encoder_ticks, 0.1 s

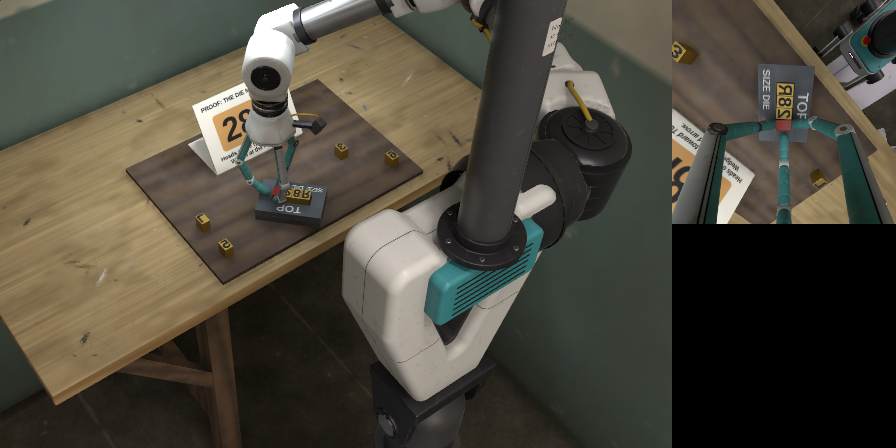R joints 96 30 -123 83 -82 61 121, 552 -117 848, 0 0 -100, -31 95 0, 19, tips 0 -19 199, 15 9 199, -10 6 197. Torso joints 410. Base. Camera -389 467 2010, 52 -41 -75, -59 -81 3
3137,2393,652,2996,1117,2738,3429,19,0,-19,199,15,9,199,-10,6,197,410,0,0,2048

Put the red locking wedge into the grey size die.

3138,2394,652,2997,1117,2739,3429,19,0,-19,199,16,9,199,-10,6,197,410,0,0,2048
